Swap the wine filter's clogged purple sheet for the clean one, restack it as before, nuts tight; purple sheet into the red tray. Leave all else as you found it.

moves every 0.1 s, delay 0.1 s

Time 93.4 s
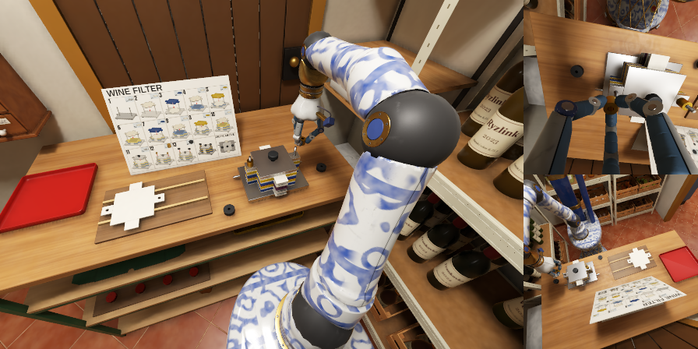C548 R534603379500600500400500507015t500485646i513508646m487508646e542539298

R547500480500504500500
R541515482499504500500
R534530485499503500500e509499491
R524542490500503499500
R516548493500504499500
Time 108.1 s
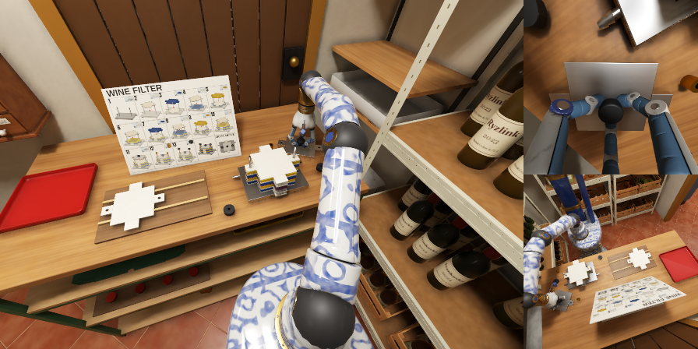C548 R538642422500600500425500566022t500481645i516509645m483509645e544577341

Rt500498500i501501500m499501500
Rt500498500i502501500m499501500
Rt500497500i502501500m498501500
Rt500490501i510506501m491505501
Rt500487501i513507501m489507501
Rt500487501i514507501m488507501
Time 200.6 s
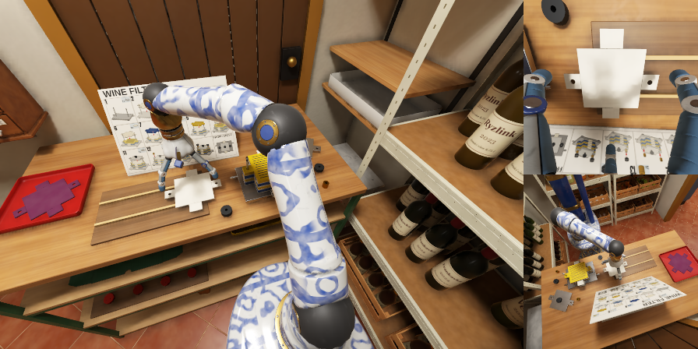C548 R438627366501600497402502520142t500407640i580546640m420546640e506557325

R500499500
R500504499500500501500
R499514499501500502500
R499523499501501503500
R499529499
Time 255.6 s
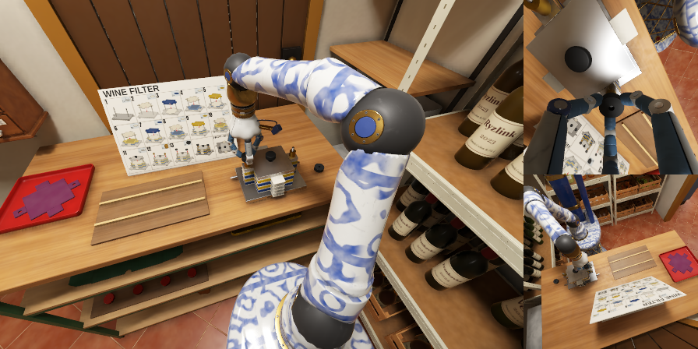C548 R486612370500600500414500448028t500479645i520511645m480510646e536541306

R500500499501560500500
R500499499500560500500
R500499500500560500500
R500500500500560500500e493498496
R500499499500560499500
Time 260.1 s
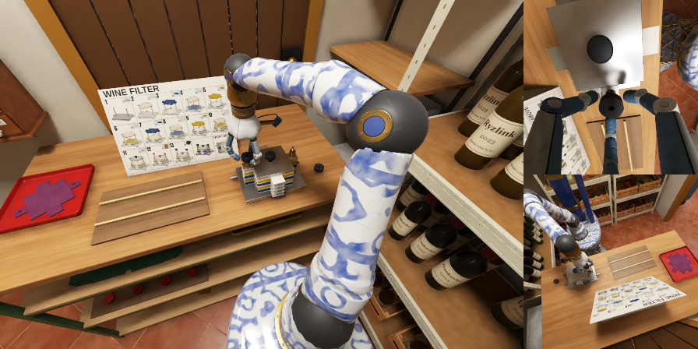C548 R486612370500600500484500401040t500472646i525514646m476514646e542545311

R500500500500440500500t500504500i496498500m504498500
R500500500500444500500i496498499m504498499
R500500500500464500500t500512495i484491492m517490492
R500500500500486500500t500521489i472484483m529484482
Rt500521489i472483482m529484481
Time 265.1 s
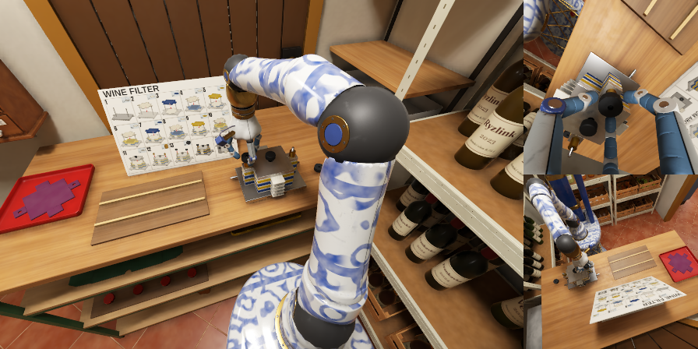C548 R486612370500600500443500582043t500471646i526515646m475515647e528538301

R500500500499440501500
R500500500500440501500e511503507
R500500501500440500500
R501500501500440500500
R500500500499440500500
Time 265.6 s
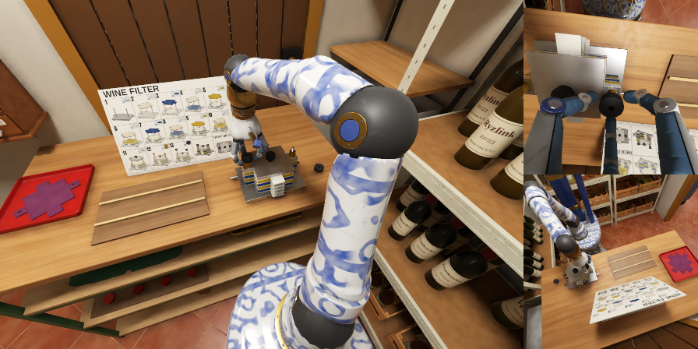C548 R486613370500600500401500489043t500471646i526515646m475515647e533540304

R500500500499440500500
R500500500500440500500e515508511
R500500500500440501500
R500499500500440501500t500501500i498499500m502498500
R499500500500440500500t500504500i496498500m504497500
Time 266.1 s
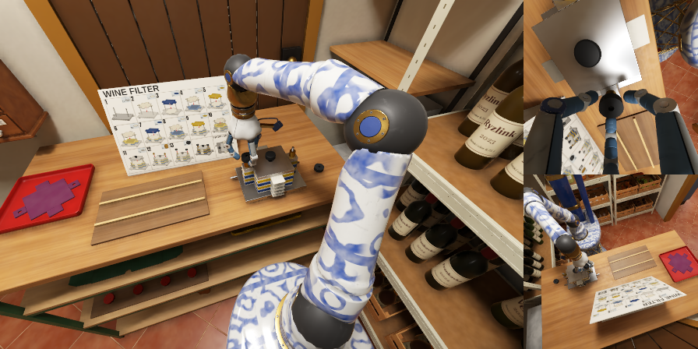C548 R486612370500600500463500407043t500471646i525515646m475515647e540544309

R499500500500440500500m504497500
R500500500499440500500t500504500i496498500m504497500
R500500500499444500500t500504500i496498500m504498500
R500500500500464500500t500504501i496497500
R500500500500486500500t500507497i490494495m512494494
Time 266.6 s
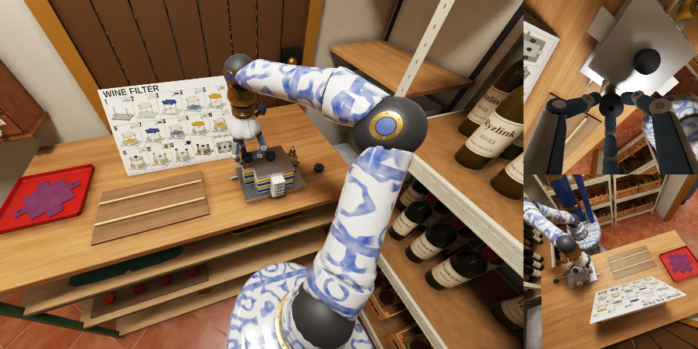C548 R486612370500600500554500416032t500476647i521513647m479511647e547550316

Rt500519491i476485485m527486484
Rt500524486i470482478m533483477
R500499500500504500500t500517491i477486486m526487485
R501499500500525500500t500513493i481489489m521490488
R501499500501548500500t500512494i482489490m520491489e490489488
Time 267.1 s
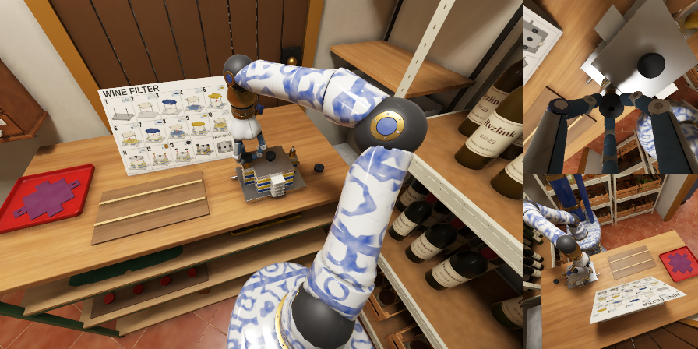C548 R486613370500600500544500410028t500479645i519511645m480510646e546549315

R501499500501559500500t500514493i480488488m523489487
R501499500500562500500t500520490i474485484m528487483
R501499500500562500500t500523487i470483479m531484478
R501499500500562499500t500525486i468483477m533483476
R501499500501562499500t500524487m532484477
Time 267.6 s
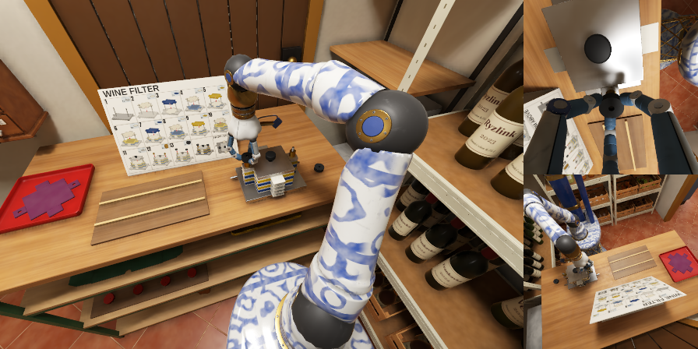C548 R486613370500600500441500419027t500479645i519511645m481510645e538542308

R501498500501563499500t500524487i468482477m533484477
R501498499501563500500
R500498499500562500500
R500498499500562500500e491496495
R500498499500562499500
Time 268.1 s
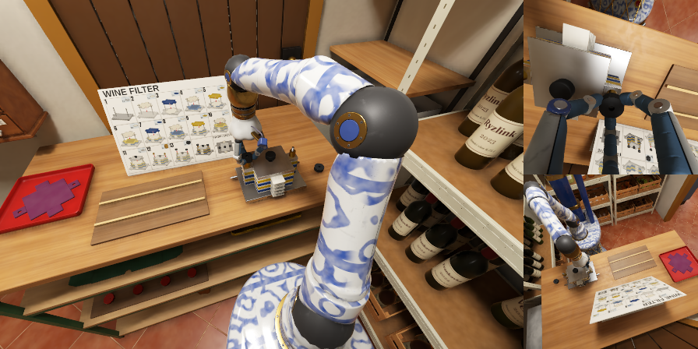C548 R486613370500600500402500518027t500479645i520510645m482510645e531539303

R500498499501562499500t500522488i469485480m530485480
R499498499501562499500t500519490i472486483m526486483
R499499499501562500500t500516492i475489486m523488487
R499499500500561500500t500518491i474488484m525487485
R499498500500552500500t500522489i470486481m528485481
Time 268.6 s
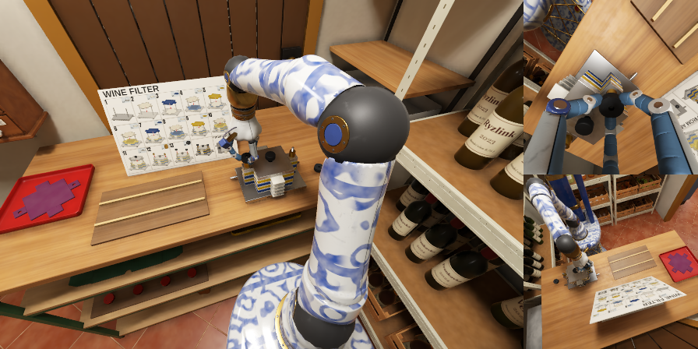C548 R486613370500600500471500596028t500478645i520510645m482510646e526538300

R499499500500541500500t500525486i466484477m532483477
R499499500500536500500t500526485i464484475m533482476
R498498500500535499500i465485475m532482476
R498498501500535499500i465485476
R499499501500533500500t500525486m531482477
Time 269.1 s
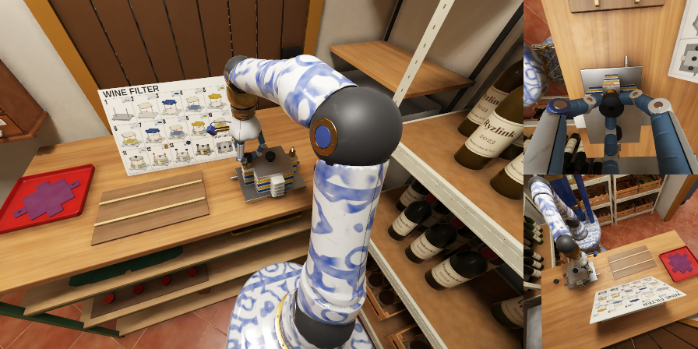C548 R486613370500600500538500593027t500478645i520510645m482510645e524537299

R499498501500526500500e501500501
R499498501500517500500
R499498501500513500500
R499498501501512500500
R499498501500511500500
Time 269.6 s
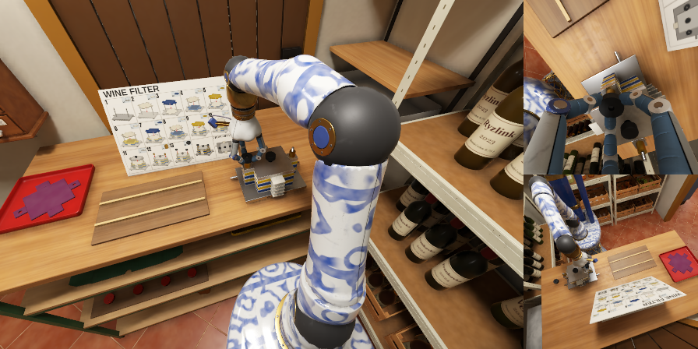C548 R486613369500600500566500575027t500478645i520510645m482510645e524537299

R499498501500513500500
R499499501500521500500
R499499501501528500500
R499498502500524500500
R499498502500517500500
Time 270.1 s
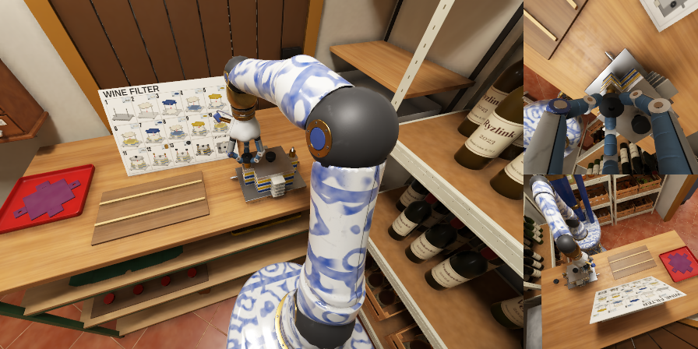C548 R486613370500600500588500547027t500479645i520510645m482510645e523537298

R499499502500513500500i465485476
R499499502500512500500
R500498502500511500500i464487476m530480477
R500499502500511500500
R500499501500512500500i464490477m531477476
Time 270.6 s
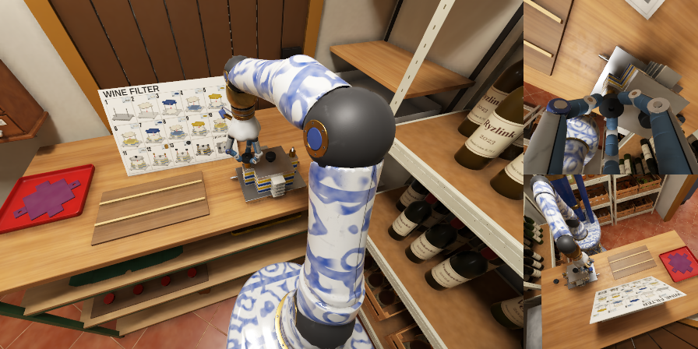C548 R486613370500600500596500529027t500479645i520508645m482513646e522537298

R500499501500512500500
R500499501500512500500t501523487i464492477m529475476
R500499501501512500500t501522488i464494478m527474477
R501499501501512500500
R501498500500512500500i463497478m525471477
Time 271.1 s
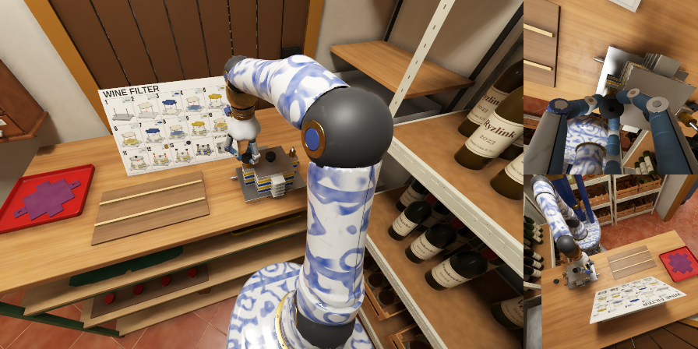C548 R486613370500600500600500507026t500480644i520505645m484516646e522537298

R500500500500499500500t501521489i463499479
Rt501521489i462500479m523468477
Rt501520489i463501479
Rt501520489i463501479m524468477
hold
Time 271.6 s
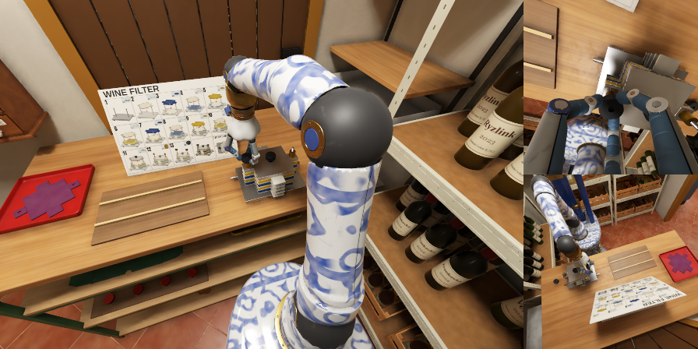C548 R486613370500600500600500509026t500480644i520506645m483516646e522537298

Rt501518491i467497481m525473479
R500500499500496500500t500508497i485498494m511490494
R500500499500491500500t500499500i500500501m500500501
R500500499500492500500t500499500i501501500m499500500
Rt500498500i501501500m499500500
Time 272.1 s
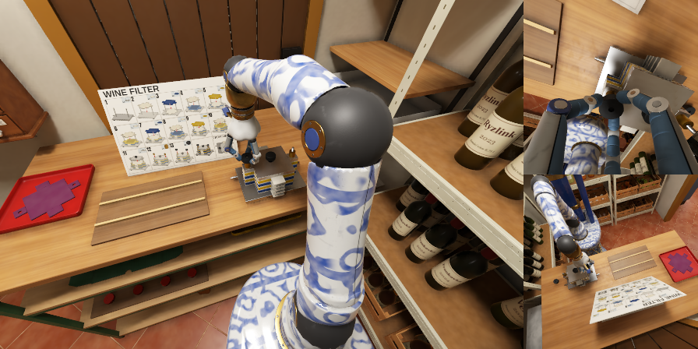C548 R485613370500600500598500518030t500478645i522506646m481517647e522537298

Rt500498499i501501499m499501499
R500500500t500496500i503503500m496502500
Rt500492501i506507500m492501500
Rt500493502i506508501m493500500
R500495500i503506501m495498500
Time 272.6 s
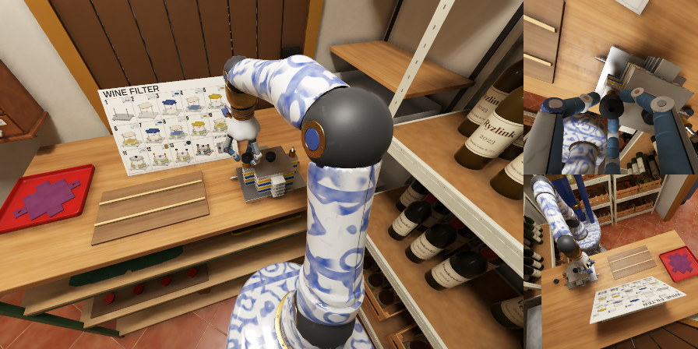C548 R485613370500600500598500518044t500471645i527512646m475518646e522537298

R501484500t500498501
R506475501500493500500t500495501i502503501m496500501
R518472505500477500500m497501500
R532477509500461500500m497501500
R544487512500452501500
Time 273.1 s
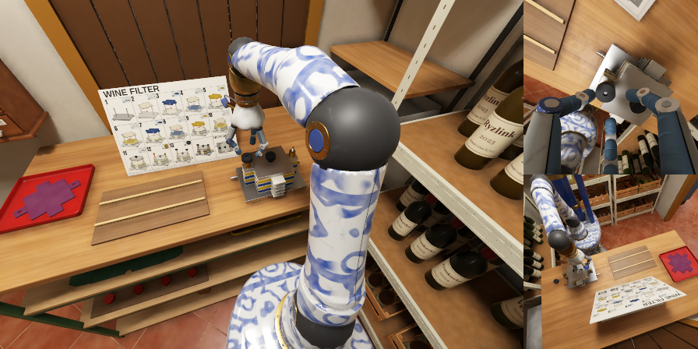C548 R492602372500600501589500546052t500465647i529517647m471517647e524536296

R550496513499449500500
R552499514500448500500
R552500514500448500500
R553500513500448500500
R552500514500448500500e521506510
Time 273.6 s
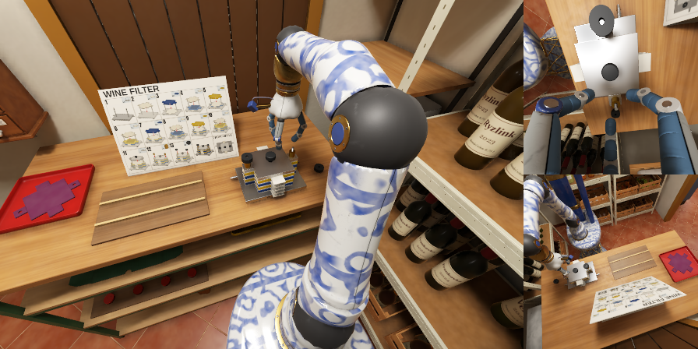C548 R519601379499600500517500598053t500465647i530517647m470517646e532537298

R552500514500448500500e523507511
R552502513500448500500e523508512
R550507513500448499500e523509512
R545516512500448499500
R535531509500448500500
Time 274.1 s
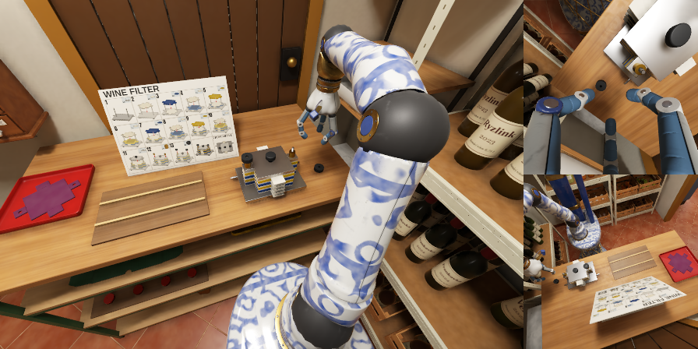C548 R545605386500600500431500573053t500465647i530517647m470517646e544542305

R523543506501448500500
R513551503501448500500
R506549501501451500500
R502542501500459500500
R500529500500470500500
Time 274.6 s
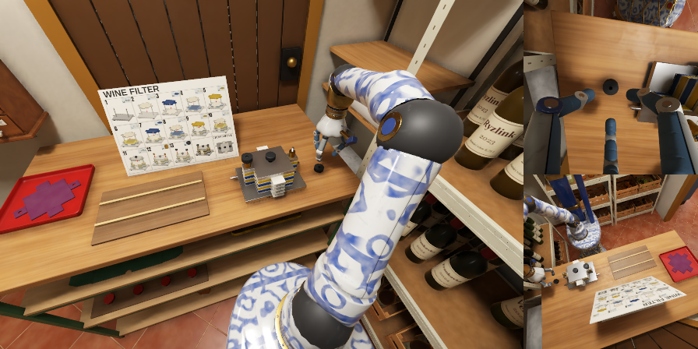C548 R552628388500600500400500495053t500465647i530517647m470517646e553547309

R500515500500485500500
hold
R500500500501500500500
hold
hold
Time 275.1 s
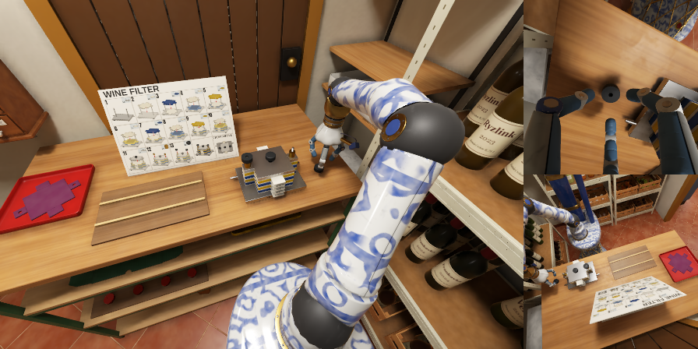C548 R552632388500600500402500481053t500465647i530517647m470517646e554548309

R499507500
R499515501
R500521501e506507506
R500522501t500503500i497498500m502499500e507507506
R500518500t500509500i492495500m507496500
